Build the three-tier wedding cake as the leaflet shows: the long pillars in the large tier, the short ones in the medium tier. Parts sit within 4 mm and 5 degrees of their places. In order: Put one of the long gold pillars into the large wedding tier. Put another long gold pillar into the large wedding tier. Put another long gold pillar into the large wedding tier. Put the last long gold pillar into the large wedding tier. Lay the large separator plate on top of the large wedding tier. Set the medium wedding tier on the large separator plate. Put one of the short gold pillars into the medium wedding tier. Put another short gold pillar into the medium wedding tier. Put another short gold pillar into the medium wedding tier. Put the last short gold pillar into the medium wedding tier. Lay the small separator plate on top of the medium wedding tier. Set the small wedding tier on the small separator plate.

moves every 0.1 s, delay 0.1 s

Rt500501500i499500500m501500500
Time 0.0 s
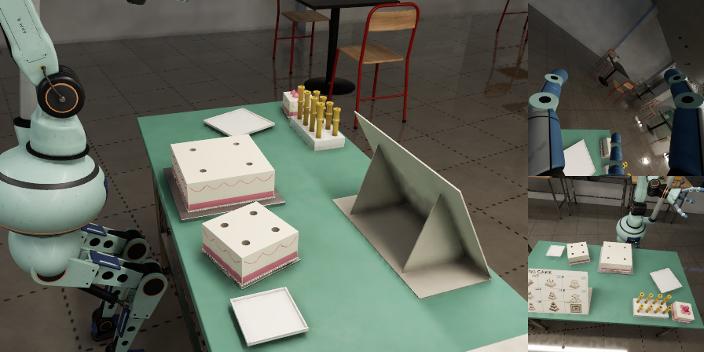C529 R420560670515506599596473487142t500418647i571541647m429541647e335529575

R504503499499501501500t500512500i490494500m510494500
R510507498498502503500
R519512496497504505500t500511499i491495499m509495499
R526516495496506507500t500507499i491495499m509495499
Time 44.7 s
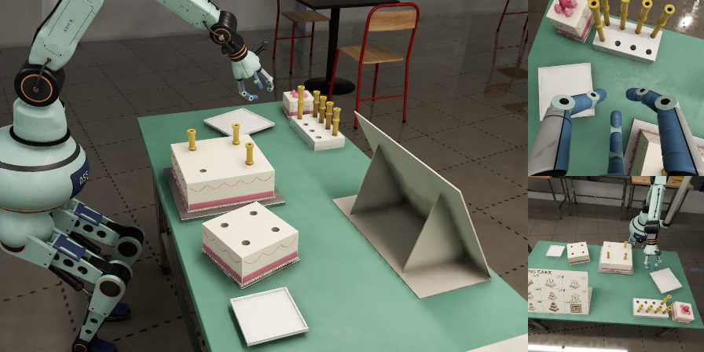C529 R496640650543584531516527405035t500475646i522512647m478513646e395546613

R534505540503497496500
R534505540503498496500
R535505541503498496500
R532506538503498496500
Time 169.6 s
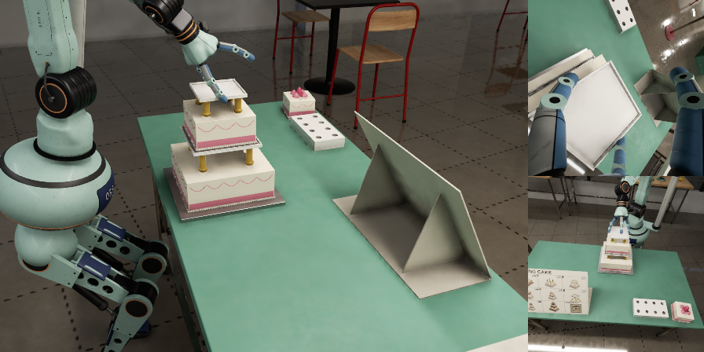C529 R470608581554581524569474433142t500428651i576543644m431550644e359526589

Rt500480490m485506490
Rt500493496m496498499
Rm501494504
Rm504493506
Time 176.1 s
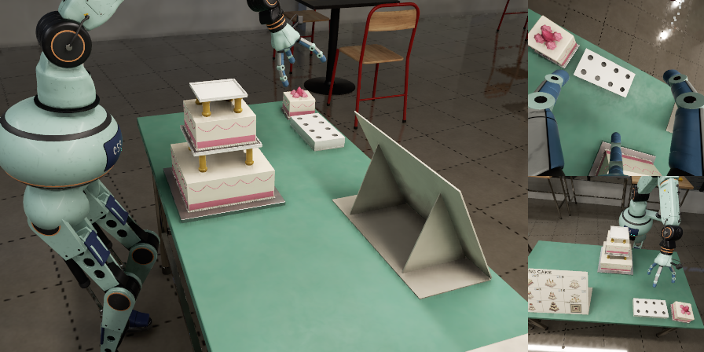C529 R524623659548587514528500404142t500420646i569540647m431540647e432522613

B500505500
B500512500
B501519500
B501525501
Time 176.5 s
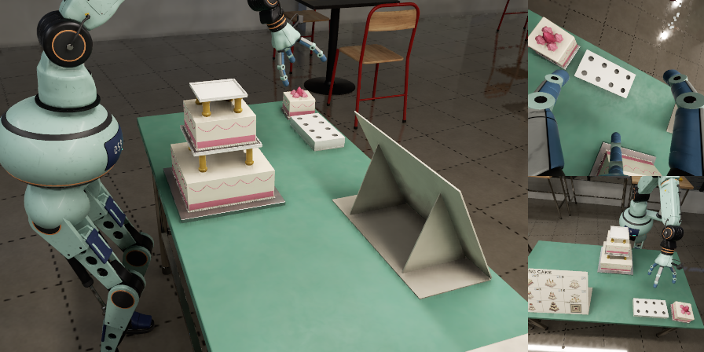C529 R524623662548587514528500404142t500420646i569540647m431540647e432522618

B501530501
B501532501
B502533500
B502532500
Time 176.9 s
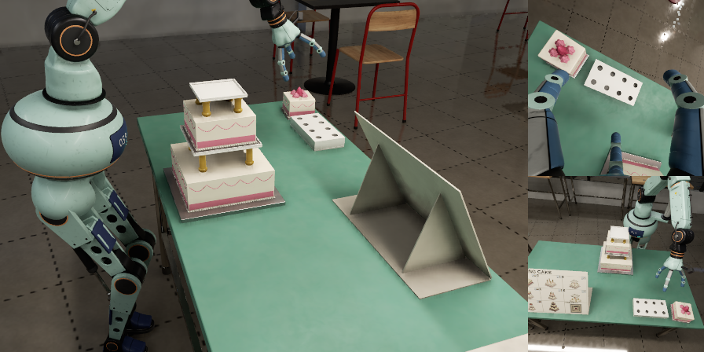C529 R525623676548587514528499404142t500420646i569540647m431540647e433522631

B501530500
B501525501
B501521501
B500513500
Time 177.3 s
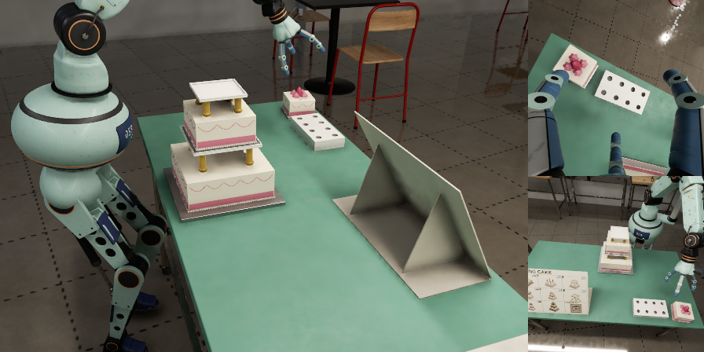C529 R525623690548587514528499404142t500420646i569540647m431540647e433522643

B500506500
hold
hold
hold
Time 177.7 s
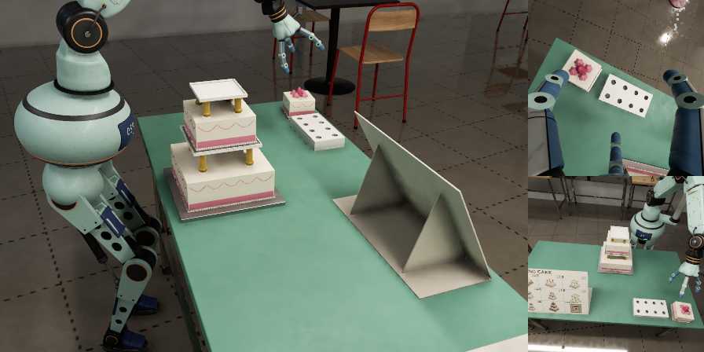C529 R525623691548587514528499404142t500420646i569540647m431540647e433522644

hold
R501511509502505502500
R503523518504510504500
R505533526505514506500
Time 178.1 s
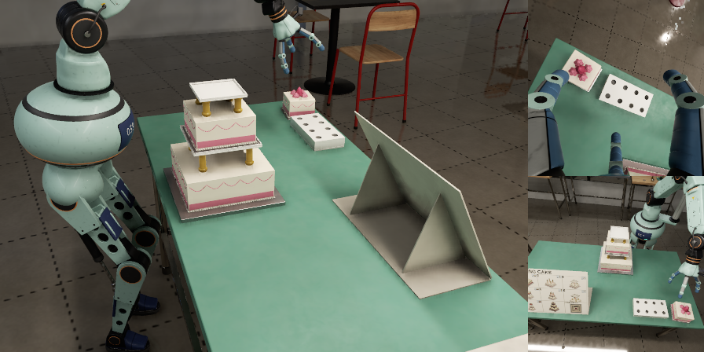C529 R526626693547587513523502403142t500420646i569540647m431540647e436527647

R505539531506516506500
R504542532507518506500
R503542532507518506500
R503540530506517505500
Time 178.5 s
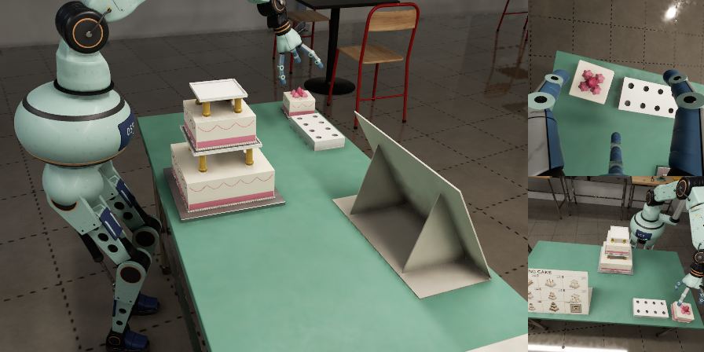C529 R528646708540591510495513401142t500420646i569540647m431540647e442544658

R503537528506516505500
R502527520505512503500
R501518513503508502500
R500507506
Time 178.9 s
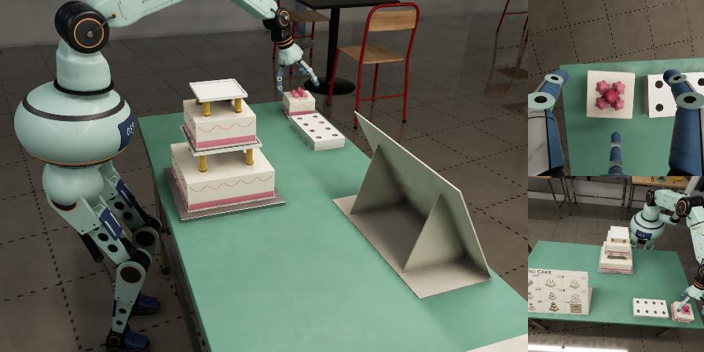C529 R529657716537593509476518405142t500420646i569540647m431540647e445560664

R500502502
hold
hold
hold
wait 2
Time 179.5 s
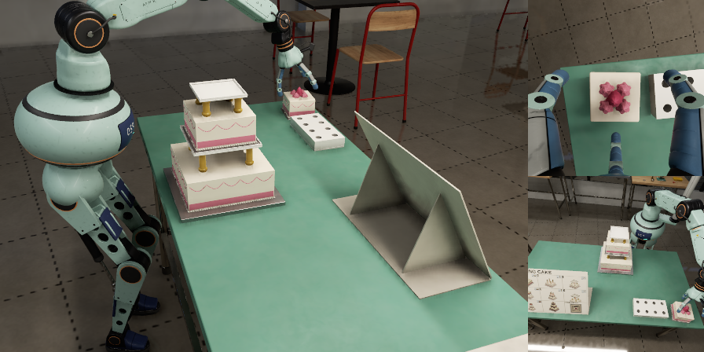C529 R529658717537593509475519405142t500420646i569540647m431540647e445561665

hold
hold
R501500500
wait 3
R501509501501501500500
R501519502
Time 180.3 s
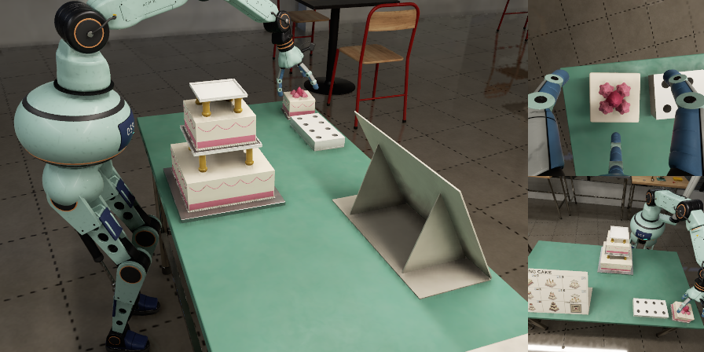C529 R529659717537593509475519405142t500420646i569540647m431540647e445562665

R501526502
R500527501
R500525500
R500520500
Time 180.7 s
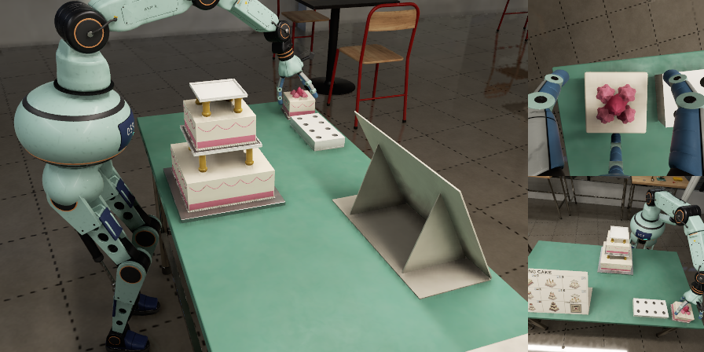C529 R529670718536593509474519405142t500420646i569540647m431540647e447571666

R500515500
R500510500
R500505500
hold
